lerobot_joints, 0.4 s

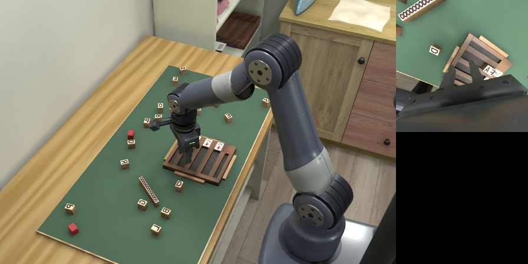R joints 20 35 93 -1 52 -63, 466 -149 85, 0 -1 -100, 69 -72 1, 35. Torso joints 528. Base. Camera 141 713 1079, 22 -68 -70, -95 -32 1
{"j1.pos": 19.9, "j2.pos": 35.1, "j3.pos": 92.9, "j4.pos": -0.7, "j5.pos": 51.8, "j6.pos": -63.1, "grip.pos": 32, "t1.pos": 528.3, "forward.pos": 0.0, "left.pos": 0.0, "turn_left.pos": 0.0}

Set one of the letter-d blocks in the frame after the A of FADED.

{"j1.pos": 12.6, "j2.pos": 33.0, "j3.pos": 98.1, "j4.pos": -0.6, "j5.pos": 48.7, "j6.pos": -22.1, "grip.pos": 32, "t1.pos": 528.3, "forward.pos": 0.0, "left.pos": -0.1, "turn_left.pos": 0.0}
